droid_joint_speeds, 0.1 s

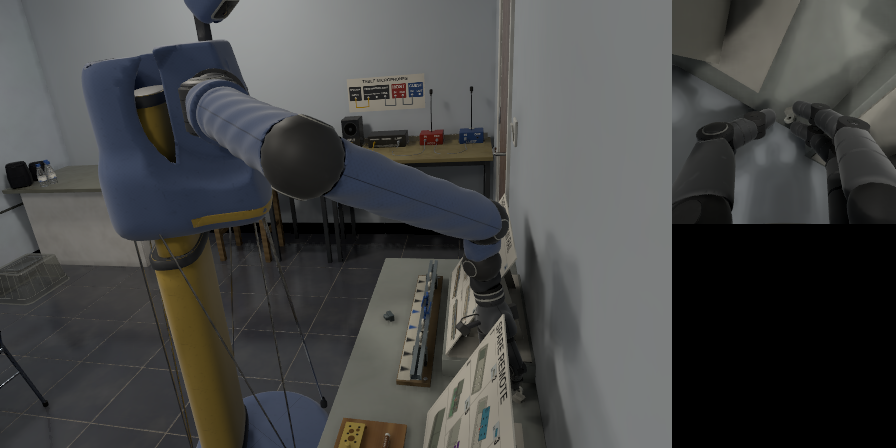R joints 89 73 -119 103 -57 -20 22, 650 -630 76, 17 -16 -97, -9 98 -18, 20, tips 0 -22 177, 15 20 178, -15 20 178. Torso joints 834. Base. Camera 273 -1456 798, 5 93 -37, 99 -9 -10

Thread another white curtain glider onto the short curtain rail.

[-0.06, 0.00, 0.06, -0.11, 0.15, 0.21, 0.07, 0.87, 0.000, 0.000, 0.000, 0.000, 0.000, 0.000, 0.000, 0.000, 0.000, 0.000, 0.000, 0.000, 0.00]
